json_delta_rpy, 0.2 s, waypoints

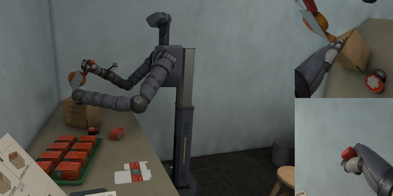R 565 151 1214, 50 86 -2, 61 -33 72, 0, tips 20 60 108, 20 40 77, 4 27 75, -8 25 74, -19 26 75. L 563 201 942, 10 -37 -92, -22 90 -38, 29, tips 56 -104 74, 27 -143 98, 4 -153 102, -17 -145 98, -40 -122 85. Base. Camera 254 1364 1320, -7 -97 -25, -100 7 1

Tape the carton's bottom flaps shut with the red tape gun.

{"right": {"position": {"x": 0.3, "y": 0.2, "z": -1.8}, "rotation": {"roll": 1.0, "pitch": 0.8, "yaw": 0.2}, "thumb": {"thumb_x": 0.9, "thumb_y": 17.0, "thumb_z": -12.5}, "index": {"index_x": -0.1, "index_y": -4.3, "index_z": -6.2}, "middle": {"middle_x": -0.1, "middle_y": -0.8, "middle_z": -7.6}, "ring": {"ring_x": -0.2, "ring_y": 0.3, "ring_z": -2.2}, "little": {"little_x": 1.8, "little_y": -1.0, "little_z": -3.1}}, "left": {"position": {"x": 2.9, "y": 5.2, "z": -12.1}, "rotation": {"roll": 0.5, "pitch": 0.0, "yaw": 0.1}, "grip": 0.31, "thumb": {"thumb_x": -0.4, "thumb_y": -0.1, "thumb_z": 0.1}, "index": {"index_x": 0.4, "index_y": -0.7, "index_z": -0.7}, "middle": {"middle_x": 0.0, "middle_y": 0.4, "middle_z": 0.4}, "ring": {"ring_x": 0.0, "ring_y": 0.0, "ring_z": -1.0}, "little": {"little_x": -0.2, "little_y": -0.2, "little_z": 0.1}}}
